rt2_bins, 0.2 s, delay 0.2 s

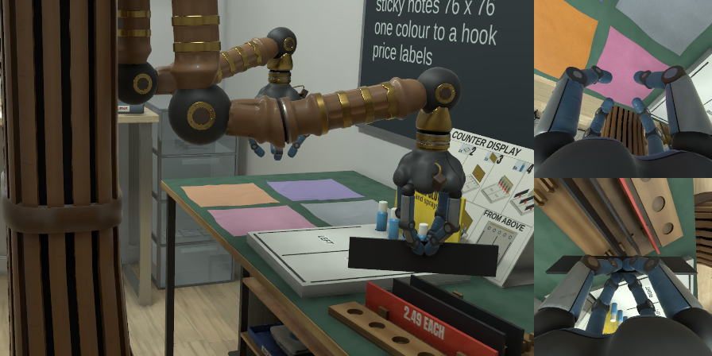R 496 -357 137, 0 1 -100, -34 94 0, 7, tips 0 -15 178, 12 -1 177, -1 12 178, -11 1 178. L 470 330 178, 0 0 -100, 97 -26 0, 60, tips 0 40 179, 40 0 179, 0 -40 179, -40 0 179. Base. Camera -239 -1459 548, 35 91 -23, 94 -35 4

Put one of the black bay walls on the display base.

0 122 135 129 129 127 147 255 127 128 128 128 128 128 128 128 128 129 127 127 128 128 128 128 128 128 176 128 128 128 128 128 128 128 128 128 128 128 128 128 128 128
